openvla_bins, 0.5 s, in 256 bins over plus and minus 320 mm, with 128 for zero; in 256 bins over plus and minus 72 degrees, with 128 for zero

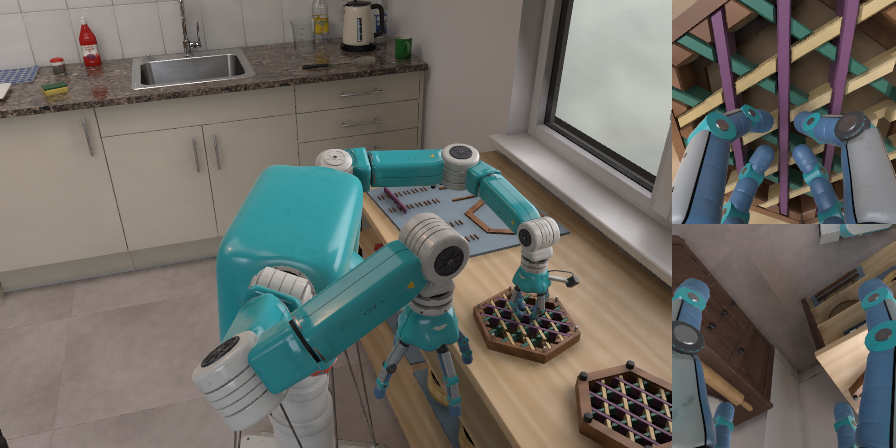R 126 212 870, 3 86 51, 90 -24 36, 126, tips 0 -73 123, 72 0 123, 0 72 123, -72 0 123. L 458 207 1463, 5 87 50, 35 45 -82, 26, tips 0 19 123, 20 0 123, 0 -20 123, -19 0 123. Base. Camera 974, -3 -86 -51

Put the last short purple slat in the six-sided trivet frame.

128 128 128 128 128 128 255 128 128 128 128 128 128 128 128 128 128 128 128 123 111 128 128 120 123 53 128 128 128 128 128 128 128 128 128 128 128 128 128 128 128
